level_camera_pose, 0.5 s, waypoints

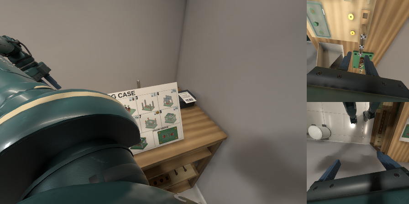R 315 156 -4, 0 100 0, -61 0 80, 110. L -475 303 481, 33 94 7, -21 0 98, 39. Base. Head 53 38. Camera 539, 0 62 78, 100 0 0
R579539249500600500439500580110 L381576370533594507479500598039 B500500500 E500500

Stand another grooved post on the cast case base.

L377593372531594511467500594039
